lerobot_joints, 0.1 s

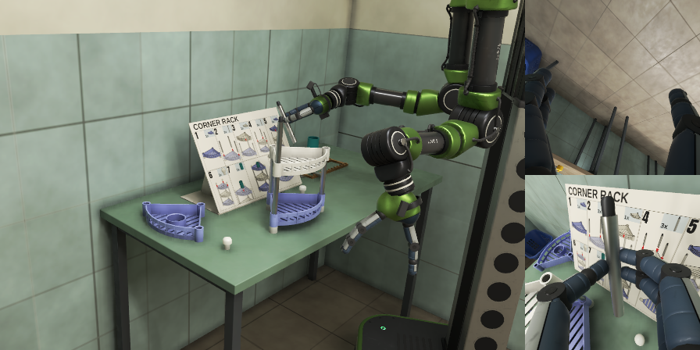R joints 9 -13 106 72 -64 36, 561 -155 270, 87 19 -46, 14 -98 -14, 9, tips 0 -12 144, 12 15 146, -12 15 146. L joints 50 -15 110 -27 -105 -44, 245 489 148, 22 24 -94, -97 -8 -24, 126, tips 0 75 145, 12 -74 147, -12 -74 147. Torso joints 734. Base. Camera 314 1475 660, 18 -92 -34, -98 -21 5
{"right_j1.pos": 8.8, "right_j2.pos": -12.6, "right_j3.pos": 105.6, "right_j4.pos": 71.7, "right_j5.pos": -64.0, "right_j6.pos": 35.6, "right_grip.pos": 8, "right_thumb_x.pos": 0.0, "right_thumb_y.pos": -11.7, "right_thumb_z.pos": 144.0, "right_index_x.pos": 11.5, "right_index_y.pos": 14.9, "right_index_z.pos": 146.2, "right_middle_x.pos": -11.5, "right_middle_y.pos": 14.9, "right_middle_z.pos": 146.2, "left_j1.pos": 50.2, "left_j2.pos": -14.7, "left_j3.pos": 109.7, "left_j4.pos": -26.7, "left_j5.pos": -105.2, "left_j6.pos": -44.1, "left_grip.pos": 100, "left_thumb_x.pos": 0.0, "left_thumb_y.pos": 75.2, "left_thumb_z.pos": 145.4, "left_index_x.pos": 11.5, "left_index_y.pos": -74.1, "left_index_z.pos": 146.5, "left_middle_x.pos": -11.5, "left_middle_y.pos": -74.1, "left_middle_z.pos": 146.5, "t1.pos": 734.3, "forward.pos": 0.0, "left.pos": 0.0, "turn_left.pos": 0.0}

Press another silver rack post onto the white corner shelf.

{"right_j1.pos": -2.8, "right_j2.pos": -13.6, "right_j3.pos": 104.4, "right_j4.pos": 81.7, "right_j5.pos": -50.6, "right_j6.pos": 18.1, "right_grip.pos": 0, "right_thumb_x.pos": 0.0, "right_thumb_y.pos": 9.3, "right_thumb_z.pos": 132.5, "right_index_x.pos": 11.5, "right_index_y.pos": -5.0, "right_index_z.pos": 137.3, "right_middle_x.pos": -11.5, "right_middle_y.pos": -5.0, "right_middle_z.pos": 137.3, "left_j1.pos": 50.2, "left_j2.pos": -14.7, "left_j3.pos": 109.7, "left_j4.pos": -26.7, "left_j5.pos": -105.2, "left_j6.pos": -44.1, "left_grip.pos": 100, "left_thumb_x.pos": 0.0, "left_thumb_y.pos": 75.2, "left_thumb_z.pos": 145.4, "left_index_x.pos": 11.5, "left_index_y.pos": -74.1, "left_index_z.pos": 146.5, "left_middle_x.pos": -11.5, "left_middle_y.pos": -74.1, "left_middle_z.pos": 146.5, "t1.pos": 734.3, "forward.pos": -0.1, "left.pos": 0.2, "turn_left.pos": 0.0}
